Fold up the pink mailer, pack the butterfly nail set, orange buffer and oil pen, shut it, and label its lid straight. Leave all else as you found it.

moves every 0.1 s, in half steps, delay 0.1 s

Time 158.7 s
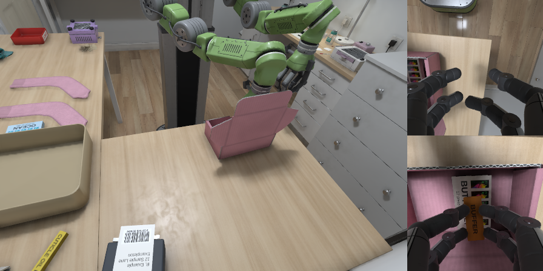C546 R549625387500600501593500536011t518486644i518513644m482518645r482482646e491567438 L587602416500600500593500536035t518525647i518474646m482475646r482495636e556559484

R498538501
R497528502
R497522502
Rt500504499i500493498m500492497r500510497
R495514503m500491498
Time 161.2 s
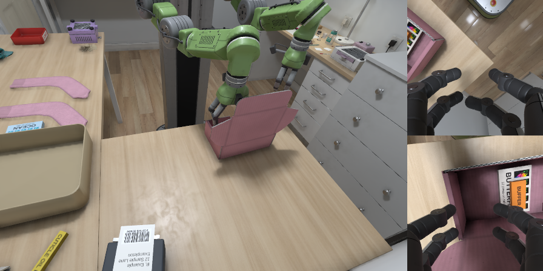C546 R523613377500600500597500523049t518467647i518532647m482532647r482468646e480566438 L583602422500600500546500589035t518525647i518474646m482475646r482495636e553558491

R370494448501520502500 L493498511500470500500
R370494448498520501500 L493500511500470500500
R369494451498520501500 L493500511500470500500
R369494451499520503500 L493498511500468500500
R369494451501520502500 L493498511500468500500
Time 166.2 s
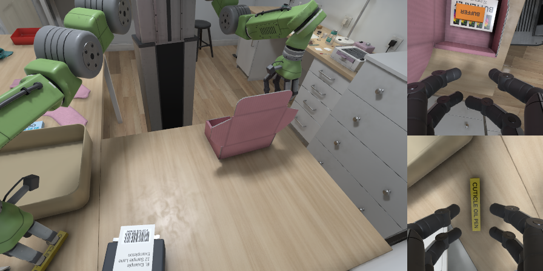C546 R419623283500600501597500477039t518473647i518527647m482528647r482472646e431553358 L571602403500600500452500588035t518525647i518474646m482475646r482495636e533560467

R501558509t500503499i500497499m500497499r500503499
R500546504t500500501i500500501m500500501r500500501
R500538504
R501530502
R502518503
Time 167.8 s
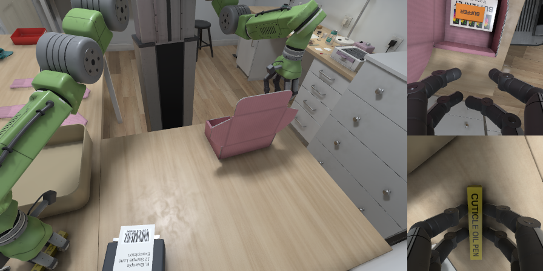C546 R419638283500600500597500477016t518485647i518517647m482516647r482484647e431556357 L571602403500600500452500588035t518525647i518474646m482475646r482495636e533560467

Rt500503498i500495498m500495498r500505498
Rt500507497i500490496m500490496r500509496
Rt500510496i500485494m500486494r500514494
hold
Ri500487495
hold
R502494503
R502478503
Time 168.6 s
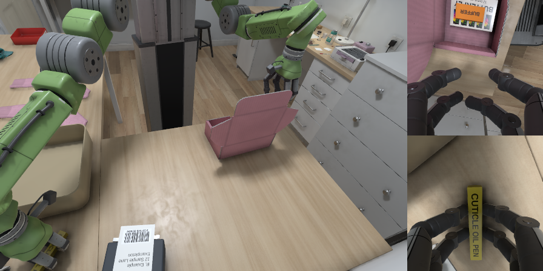C546 R419638283500600500597500477013t518486646i518515646m482515646r482486647e431556357 L571602403500600500452500588035t518525647i518474646m482475646r482495636e533560467

R501456502
R499434503
R504420507
R520408518500494500500
R542408535500486500500
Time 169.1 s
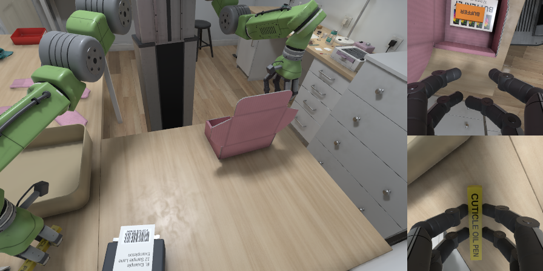C546 R420627284500600500597500477013t518486646i518515646m482515647r482486647e431556360 L571602403500600500452500588035t518525647i518474646m482475646r482495636e533560467

R574434560502476499500
R598468581502468499500e544542569
R612490591503464501500
R614496592503462501500
R614498592502462499500
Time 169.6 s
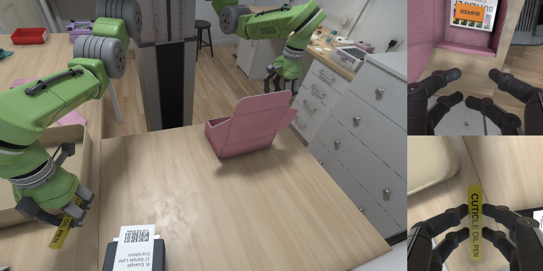C546 R438613298499600499600501498013t518486646i518515646m482515647r482486647e441563375 L571602403500600500452500588035t518525647i518474646m482475646r482495636e533560467

R614498592503462498500
R613498590503462498500
R611498590503462498500
R601500581502466499500
R589498573502470499500
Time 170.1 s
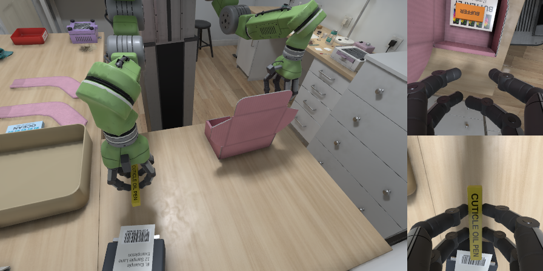C546 R467612321500600499595501531013t518486646i518515646m482515647r482486647e450568394 L571602403500600500452500588035t518525647i518474646m482475646r482495636e533560467

R569500556502476499500
R548500541503484498500
R525500522502492499500
R510500508502496499500
R501500502
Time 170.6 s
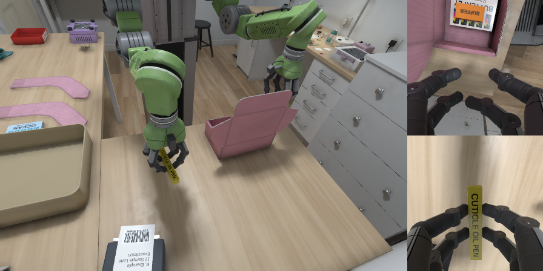C546 R483612333500600500588501547013t518486646i518515646m482515647r482486647e453569402 L571602403500600500452500588035t518525647i518474646m482475646r482495636e533560467

hold
hold
hold
B498503499
B492511495
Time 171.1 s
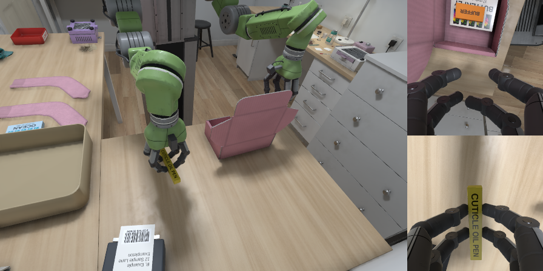C546 R483612333500600500588500548013t518486646i518515646m482515647r482486647e453568402 L571602403500600500452500588035t518525647i518474646m482475646r482495636e533560467

B482522489
B473534483
B466542479
B462548477
B461550476
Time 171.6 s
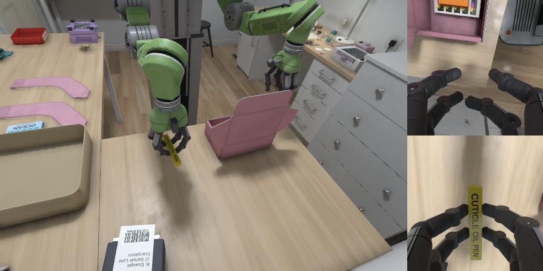C546 R483612351500600500590500543013t518486646i518515646m482515647r482486647e456568418 L575602416501600500456500590035t518525647i518474646m482475646r482495636e539560479

B463548477
B467542479
B473534484
B481524489
B491511494
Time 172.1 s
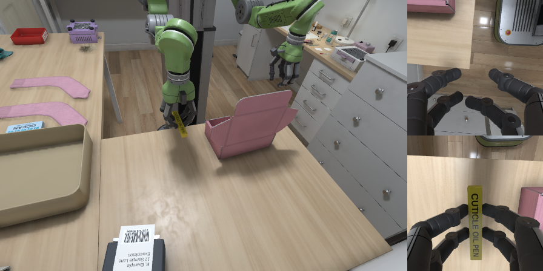C546 R487612376500600500593500537013t518486646i518515646m482515647r482486647e465568445 L583602435500600500463500593035t518525647i518474646m482475646r482495636e552560500

hold
hold
hold
hold
hold
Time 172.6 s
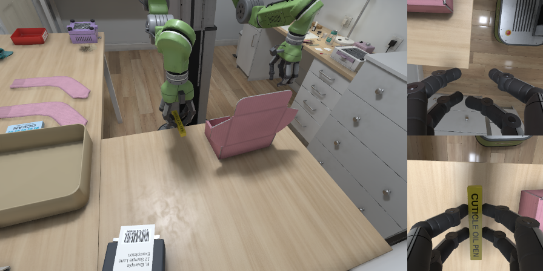C546 R486613376500600501593500536013t518486646i518515646m482515647r482486647e465568449 L583602434501600500463500593035t518525647i518474646m482475646r482495636e553560503

hold
hold
hold
hold
hold
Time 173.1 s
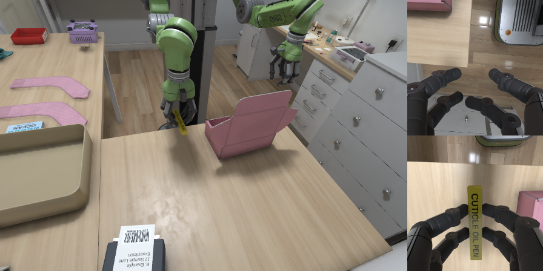C546 R487612377500600500593500536013t518486646i518515646m482515647r482486647e466568449 L583602435500600500463500593035t518525647i518474646m482475646r482495636e554560503

R526500505
R558502511
R591504515
R606508517
R620508516
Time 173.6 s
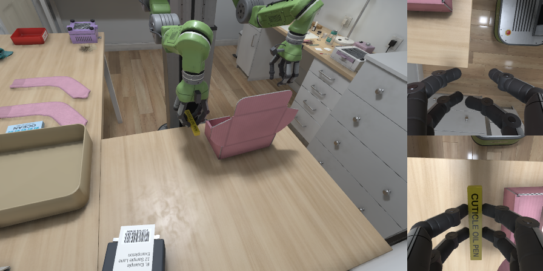C546 R500613379500600500593500536013t518486646i518515646m482515647r482486647e469568448 L583602435500600500463500593035t518525647i518474646m482475646r482495636e553560503

R620508516
R610508515
R593506514
R570504511
R550502509
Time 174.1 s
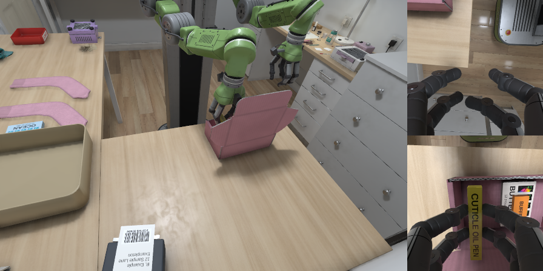C546 R527616382499600500593501536013t518486646i518515646m482515647r482486647e481565444 L583602435500600500463500593035t518525647i518474646m482475646r482495636e553560503

R526500505
hold
hold
hold
hold
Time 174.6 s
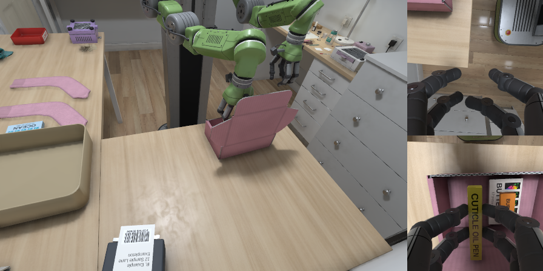C546 R532616383500600500593500536013t518486646i518515646m482515647r482486647e484564442 L583602435500600500463500593035t518525647i518474646m482475646r482495636e553560503

hold
R497498502
hold
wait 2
R498524501
R498552501
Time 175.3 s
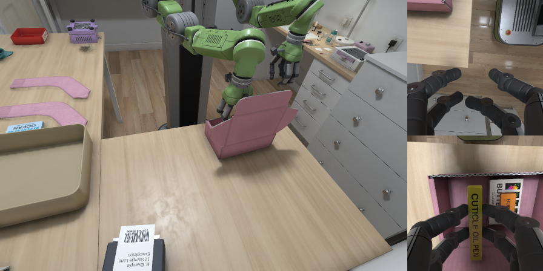C546 R532616383500600500593500536013t518486646i518515646m482515647r482486647e484564442 L583602435500600500463500593035t518525647i518474646m482475646r482495636e553560503

R498570504
R499570503
R498562501
R498552501497500499500
R498538501
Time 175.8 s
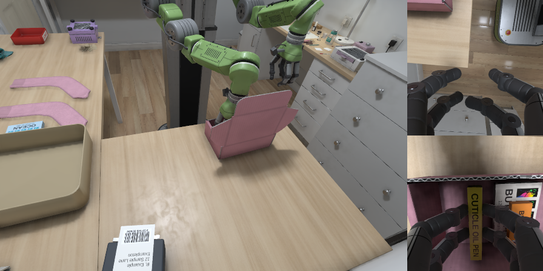C546 R532632383500600501593500536013t518486646i518515646m482515647r482486647e484570443 L583602435500600500463500593035t518525647i518474646m482475646r482495636e553560503

R499526503e500516500
R499512503e500510500
Re500504500
hold
hold
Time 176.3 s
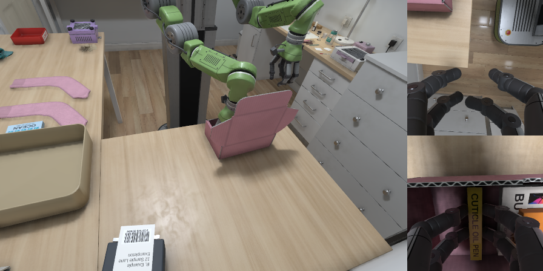C546 R532638383500600500593500536013t518486646i518515646m482515646r482486647e483573443 L583602435500600500463500593035t518525647i518474646m482475646r482495636e554561503

R498500501t500506498i500491497m500490496r500510496 L501496495497514502500t500498499i500503500m500501500r500523509
R498498501t500502499i500497499m500496499r500504499e502498499 L502494487493528504500r500529510e508514486
Rt500499500i500501500m500501500r500499500 L504492479492540507500
Rt500499500i500501500m500501500r500499500 L503492475491548508500
Rt500498500i500502500m500502500r500498500 L504490472489556509500r500505501
